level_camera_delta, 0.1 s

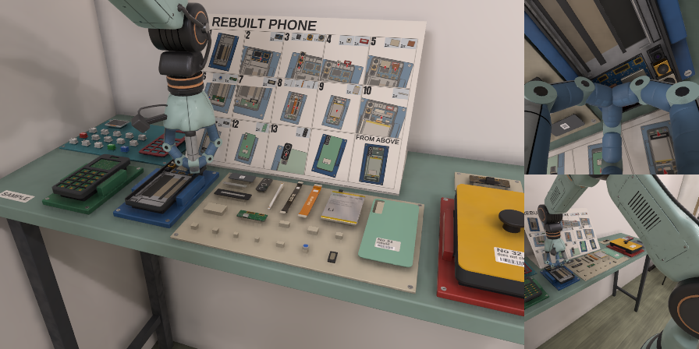R -132 373 706, 0 100 1, -16 -1 99, 0, tips 0 -6 132, 6 4 133, -6 4 132. Camera 397, -1 48 88, 100 2 0

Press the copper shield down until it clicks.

R500491499500500500500t500501499i497498498m503498498
